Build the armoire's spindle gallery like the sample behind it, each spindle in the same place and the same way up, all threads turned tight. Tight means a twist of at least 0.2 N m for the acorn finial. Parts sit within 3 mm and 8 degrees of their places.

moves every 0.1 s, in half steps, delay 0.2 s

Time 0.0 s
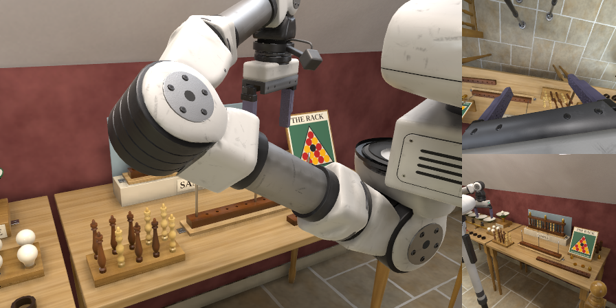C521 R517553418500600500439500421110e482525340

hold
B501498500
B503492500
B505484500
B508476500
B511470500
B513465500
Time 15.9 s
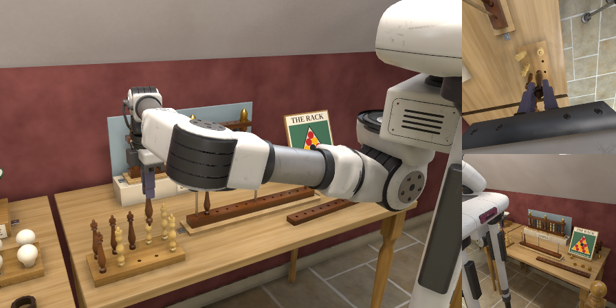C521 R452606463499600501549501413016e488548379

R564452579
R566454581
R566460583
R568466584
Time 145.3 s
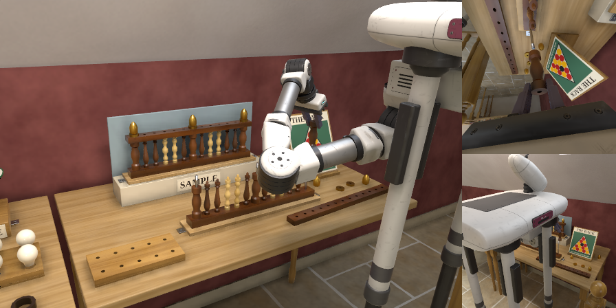C521 R571590554539582541427500568029e528589455

R500508500
R502512500
R500516500
R502518500500502500500
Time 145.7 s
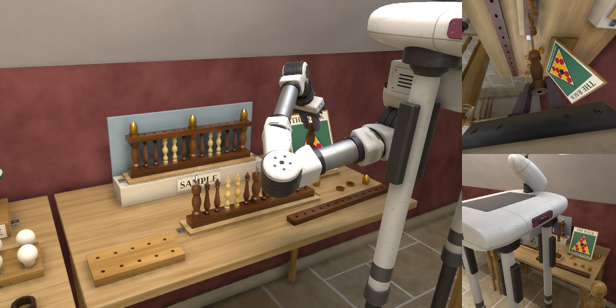C521 R569592553538583541427500568029e529590454

R502516500500516500500
R502516500500532500500
R500512500500540500500
R500510498500542500500e492510533
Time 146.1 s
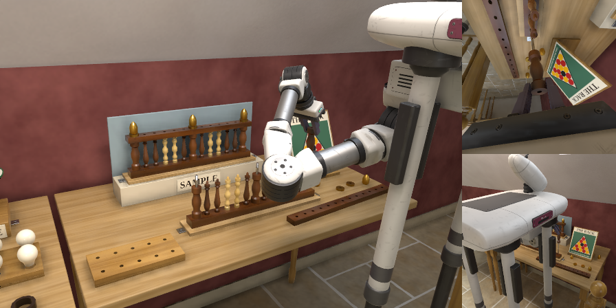C521 R569595553539583539429500571029e530592454

R502512498500542502500e491512537
R500506498500540502500
R500502498500526502500
R500500500500510500500
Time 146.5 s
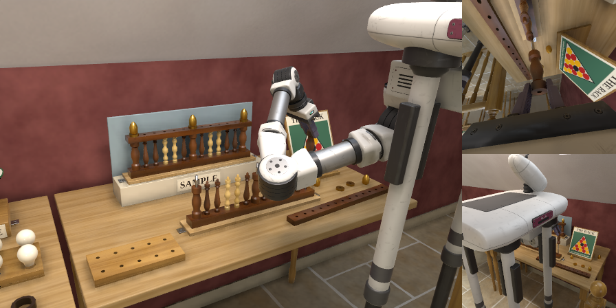C521 R569598553549583527452500588029e528595460

hold
hold
R500518500
R500538500
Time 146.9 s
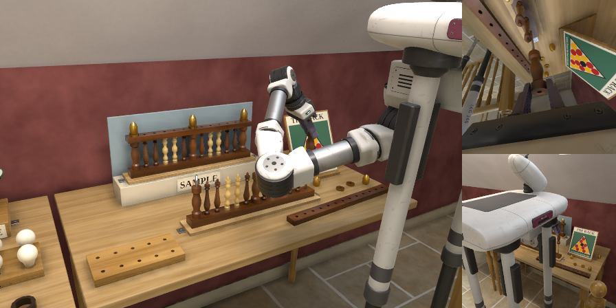C521 R569598553551583521463500593029e527595463

R500558500
R500568500
R502574500
R502574500e526550485
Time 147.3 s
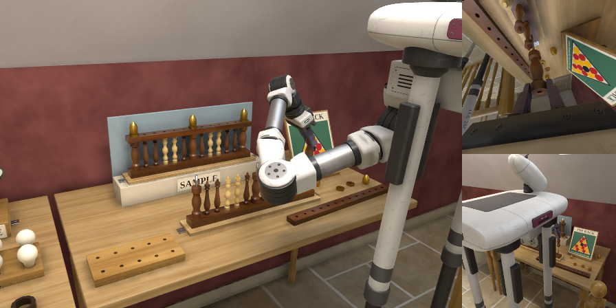C521 R569606553552583521462500593029e529599462

R502572500
R500566500
R500550500
R500534498
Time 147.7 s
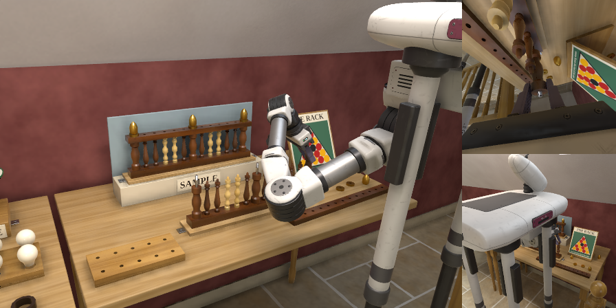C521 R569621553551583521462500593029e534608458

R502516500
R502506500
hold
hold
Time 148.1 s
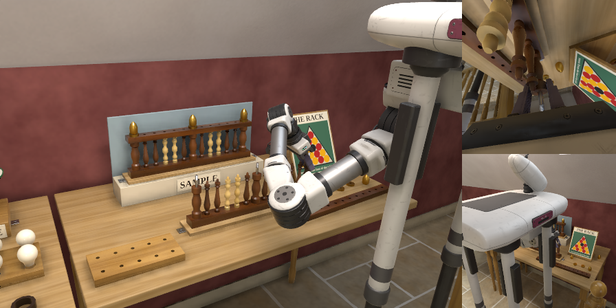C521 R569627553551583521462500592029e537612457

R502504500500502500517
hold
hold
hold
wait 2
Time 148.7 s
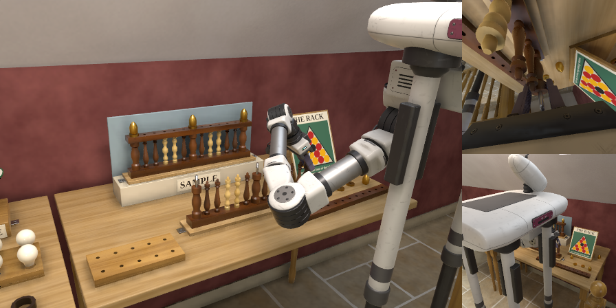C521 R569627553552583521463500593037e537612457

R498486500
R498466500
R498438500
R500412500e471454520
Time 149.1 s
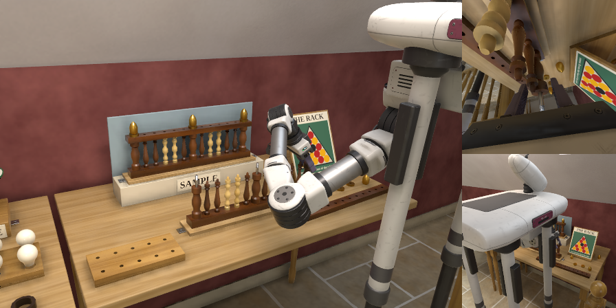C521 R570627553552583521463500593046e537612457

R500408500e471450522
R500422500e475456519
R500450500e484470512
Re493488505
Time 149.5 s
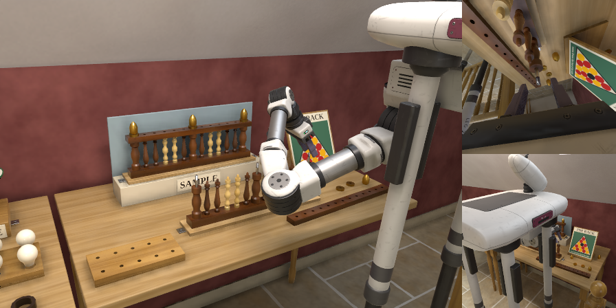C521 R570611553551583521463499593046e531603460

R500496500
hold
hold
R500500500 B499501501
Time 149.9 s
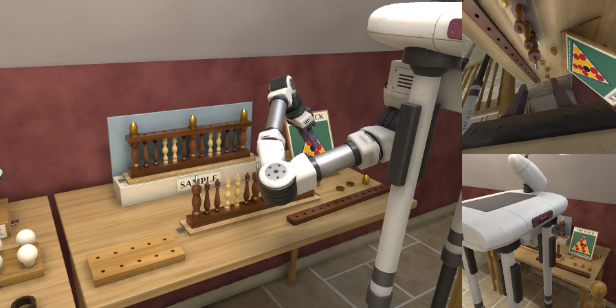C521 R570605553552583521463500593046e529600462

B493505511
B482513527
R499498496500498500500 B471521545
B464525555
B464525554
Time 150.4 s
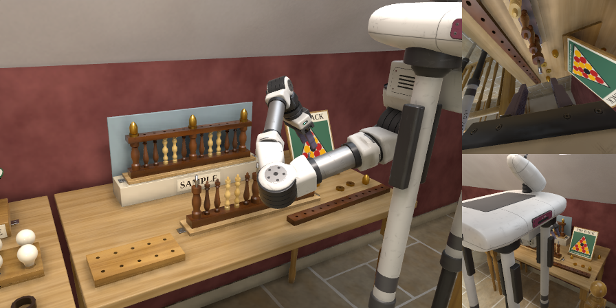C521 R566605548551583522460500592046e528600455

B471520543
B483512525
hold
hold
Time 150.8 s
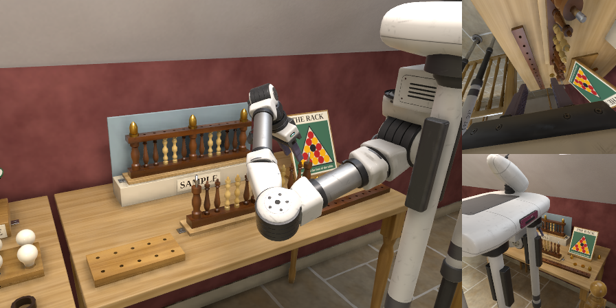C521 R548604518547583530447500585046e525600422

hold
hold
hold
hold
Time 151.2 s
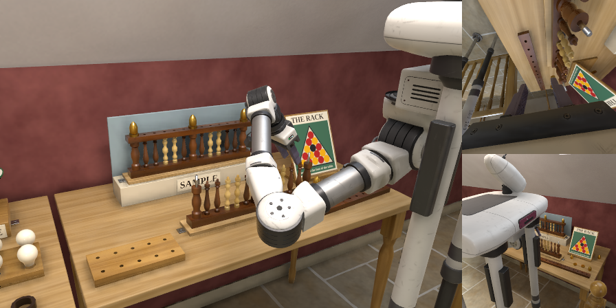C521 R547605516547583530446500584046e525600418

R502500500500502500518
R508502503501512504500
R517506506503526506500
R531510510504546513500e475474533
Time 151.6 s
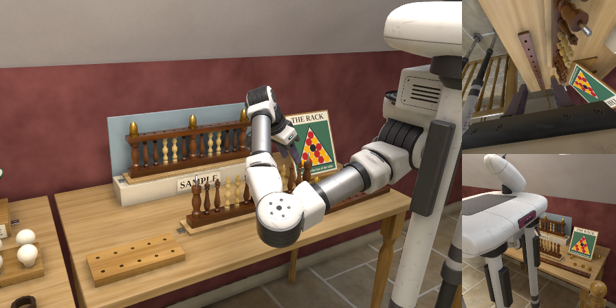C521 R547605516547583530446500584046e525600418

R539512513504560515500e466456542
R545512514506568519500e464452556
R545512514506572519500e464442558
R542514516508572519500e469450566
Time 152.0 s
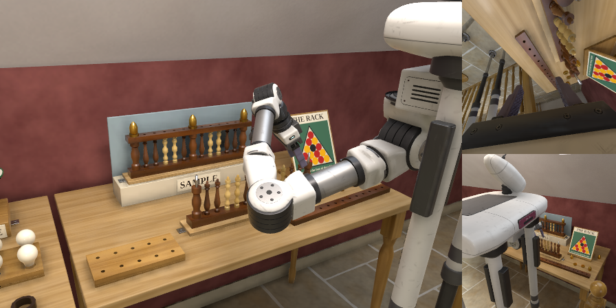C521 R554607518547587516478494597064e520595424

R542516516508572517500e473446569
R542518518508572517500e476450572
R542518518508574517500e481452580
R542520520510576515500e486448577
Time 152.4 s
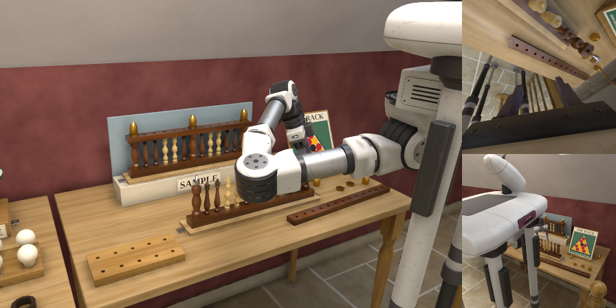C521 R562610521539592499529489595064e514585438

R542524520510576515500e491460582
R542528522512578516500e497478584
R543532524512580514500
R545532526513582512500
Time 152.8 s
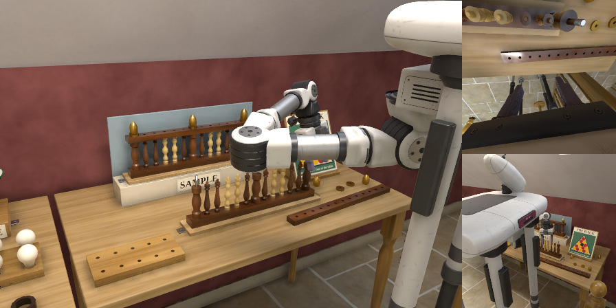C521 R571614525524596487574490566064e511574453

R547538524513584510500
R549542527513586508500
R549548529513588506500
R550556531516590504500e521528569
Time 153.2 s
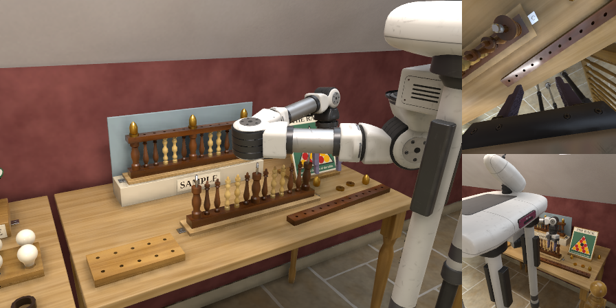C521 R580621530508599487599494513064e512575471

R552560531516592500500e522532559
R552564531514594498500e523532554
R550564531512590498500e522528547
R541556524510574497500
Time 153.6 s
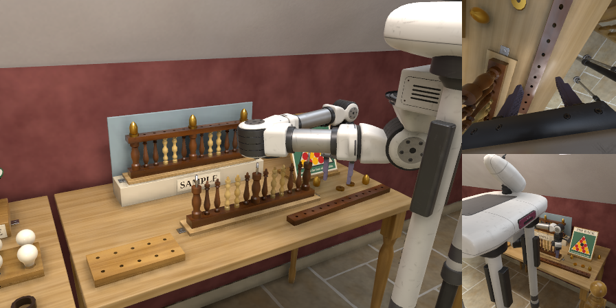C521 R591633536500600494587497451064e516579486

R530538516508552497500
R515520508504528499500
hold
hold
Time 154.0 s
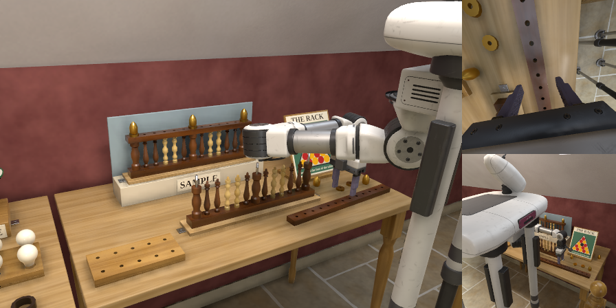C521 R598643541500600501556501417064e520584493

hold
R500514502
R502532502500500500500
R502546502
R502548500500502500500
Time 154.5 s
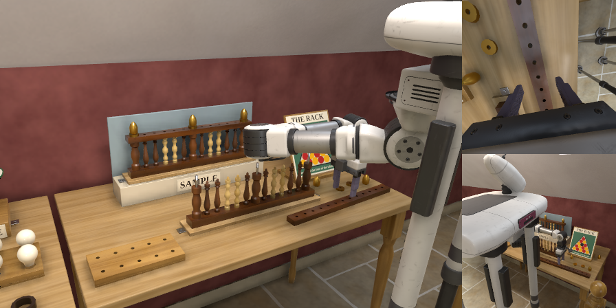C521 R598644541500600501554501416064e521584494

R502546502
R502538502500502502500
R502524502
hold
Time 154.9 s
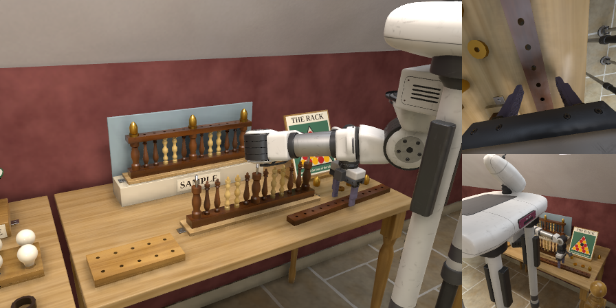C521 R599653541500600501554501416064e522588494

hold
R500500500500500500460
R500500500500500500460
R500500500500500500460
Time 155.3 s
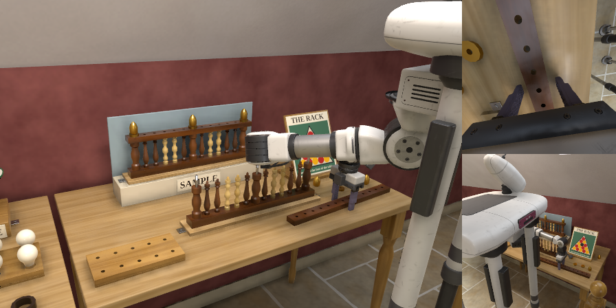C521 R599656541499600501553501415064e522589495

R500500500500500500460
R500500500500500500460
hold
R500496500
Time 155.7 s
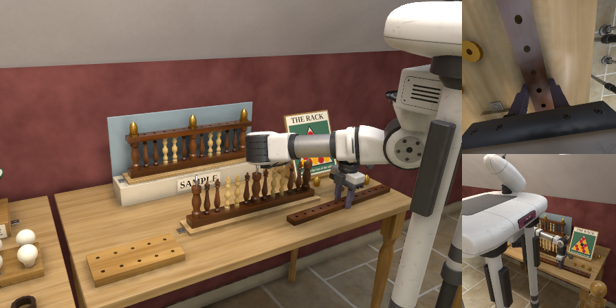C521 R599656542499600500553501415038e522589495

R500480500
R498456500
R494426499e492470497
R486402500e489460492
R474392501
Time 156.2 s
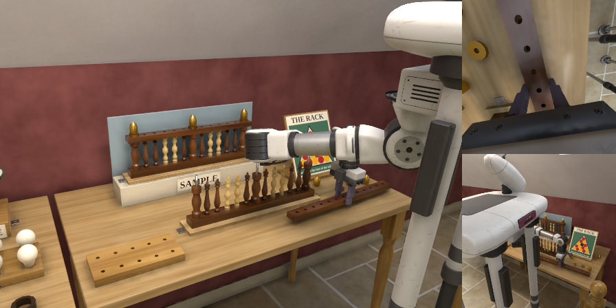C521 R599651541499600500553501415038e522587495

R462394499
R448400499
R436408499
R419422499500502500500
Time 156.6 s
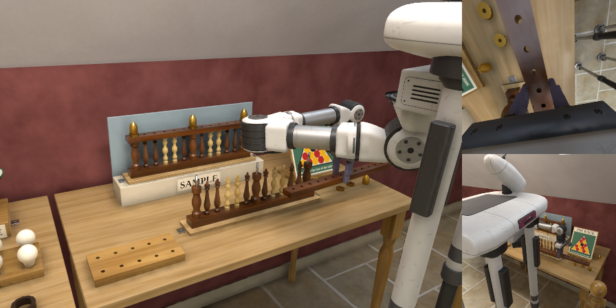C521 R593630541499600501553501415038e519578492

R407434498
R400448497500502500500e481454417
R394460496e485454415
R389470497500502502500
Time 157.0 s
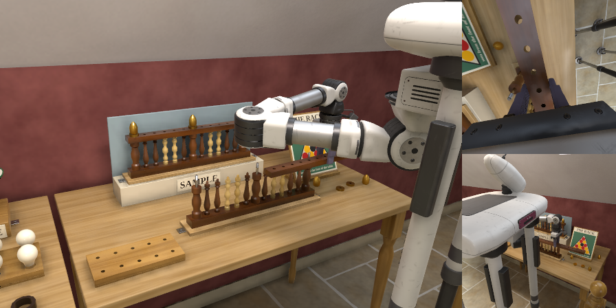C521 R576614541500600501552501415038e514569479

R387476497
R387480497
R387482497500502500500
R387484497e502474452
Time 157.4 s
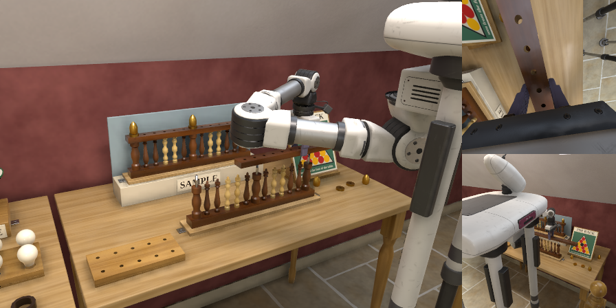C521 R554608540499600501551501414038e511563463

R387486497500502502500e504466458
R388494495500502502500e503480464
R394504496
R420516497
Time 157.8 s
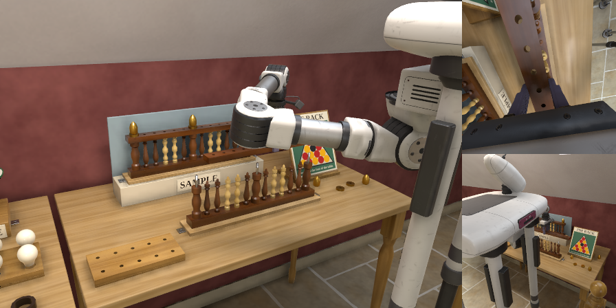C521 R532605540499600501549501413038e511560453

R450522499
R478518499
hold
hold
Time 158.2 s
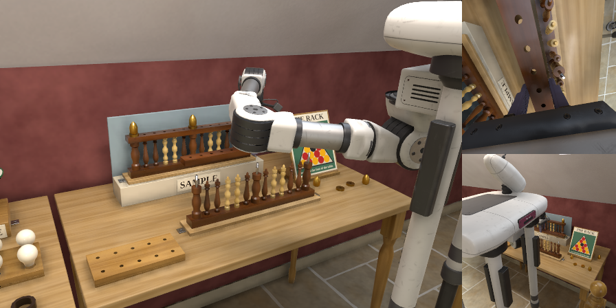C521 R517609540499600501549501413038e511561450

hold
hold
hold
R502498502
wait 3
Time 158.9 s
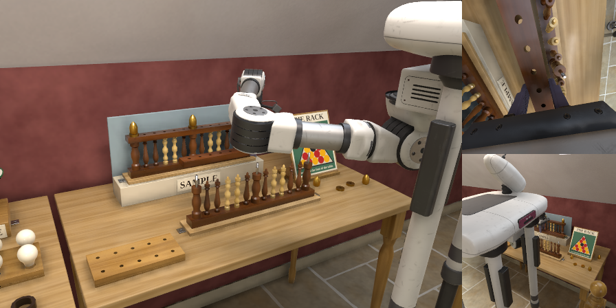C521 R517609540499600501549501413038e511562449

R509500481
R519500464500500502500
R527500447498500502500
R529500445498500502500
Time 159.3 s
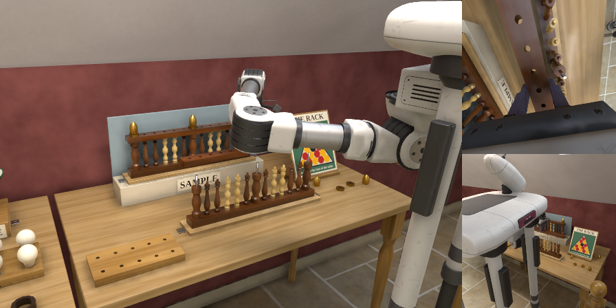C521 R517609539499600501549501413038e511562449

R522508457498500502500
R513516476
R505514491
R500508498
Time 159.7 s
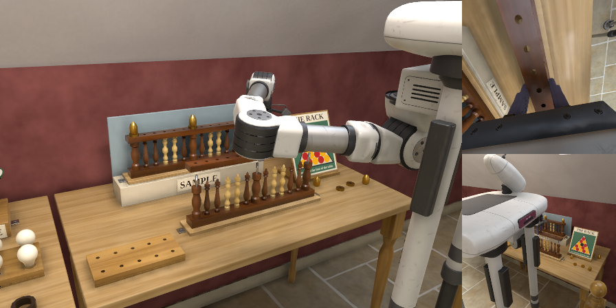C521 R522610529497600500549501413038e513562439

R500508500
R500512500
R500516498504500503500
R498516498506500503500
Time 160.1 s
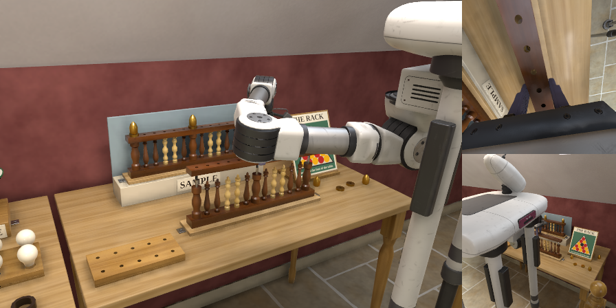C521 R523612528497600499549501413038e513563438

R499514496508500503500
R500512498
R502510498502500502500
R504506499
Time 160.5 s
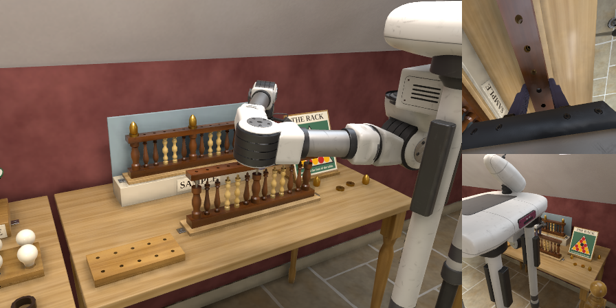C521 R522616527496600503549504413038e513565436

R506502501
R508502501
hold
R504504499
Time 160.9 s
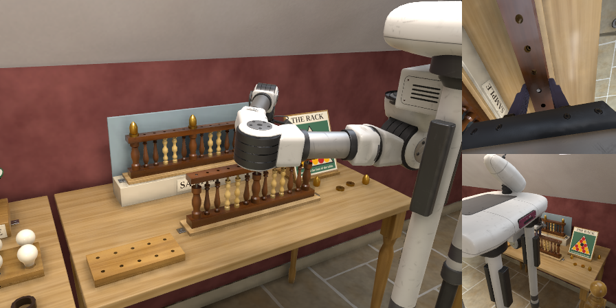C521 R523617528495600504549506413038e513566436

R502508498494502497500
R500510498491502495500
R500508500491502495500
hold
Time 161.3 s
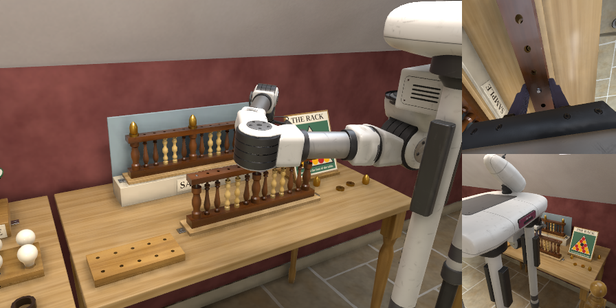C521 R523618528495600503549505413038e513566436

hold
hold
R500506500
R502514500
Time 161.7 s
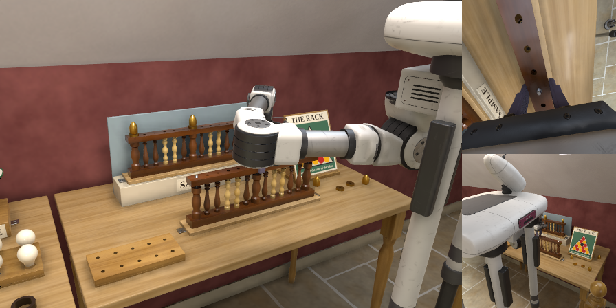C521 R523619528498600499549500413038e513566438

R502518500
R502518502
R502512502
hold
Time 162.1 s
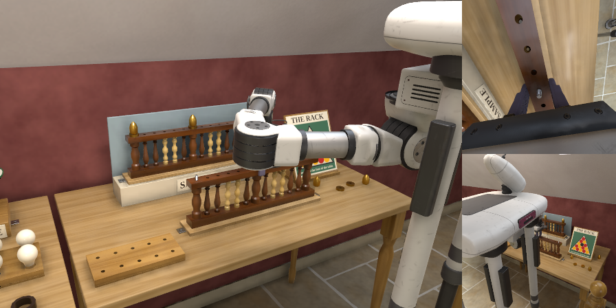C521 R523622528497600499549501413038e513567438

hold
R502504500500500500522
hold
hold
hold
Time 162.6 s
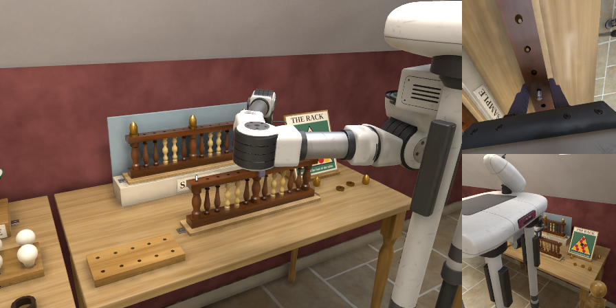C521 R523622528497600499549500413039e513567439

hold
hold
R500490500
R500470500
R500448502500500500494
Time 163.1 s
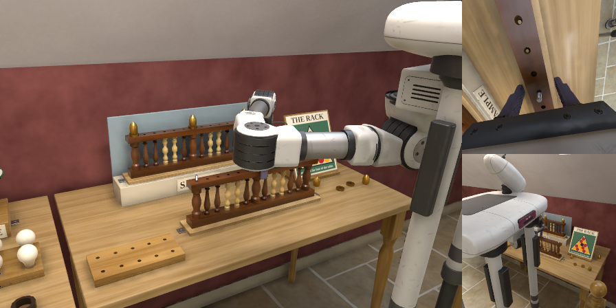C521 R523623528497600499549500413060e513567439

R500434502
R522438513
R558454532e494480544
R590474548
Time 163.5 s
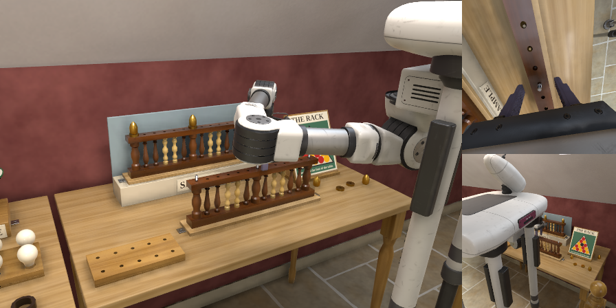C521 R523614528497600499549500413060e513563439

R604492556500500498500
R607504557
R605512556
R605516556
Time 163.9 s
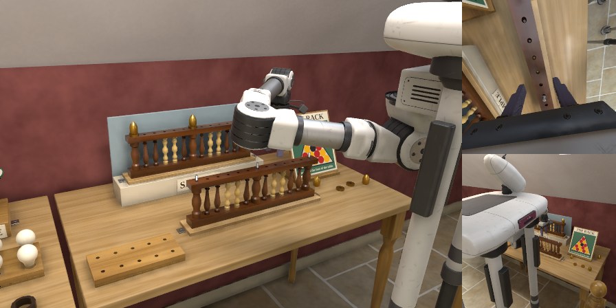C521 R539607536498600499549500413054e512559451

R605518556
R605518556502500498500
R604518556
R604522554
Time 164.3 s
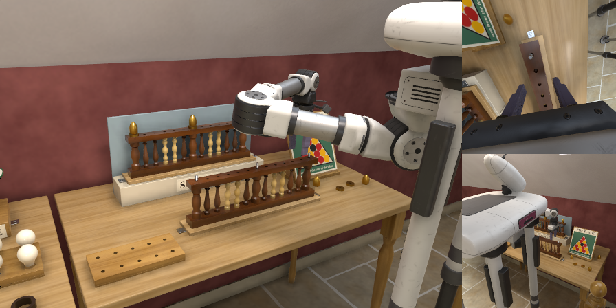C521 R560610547498600499549500413054e513557471

R604526554
R600538554
R596550551
R587566546e547540585
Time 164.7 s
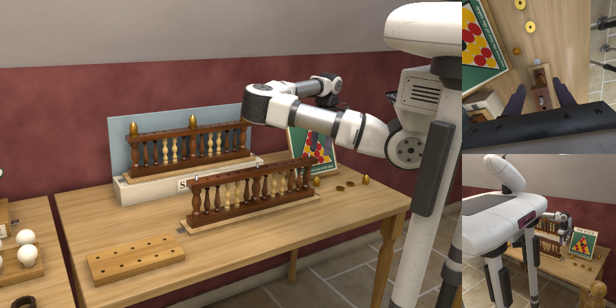C521 R581615558498600500549500413054e520558493

R575580540502500498500
R560594532
R543604522
R527598512
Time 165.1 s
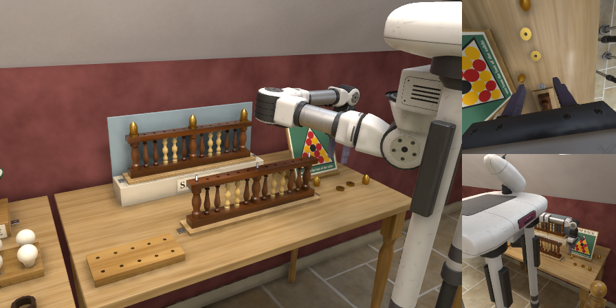C521 R599627568499600500549500413054e530564511

R513578506
R506548503
R500522500
hold
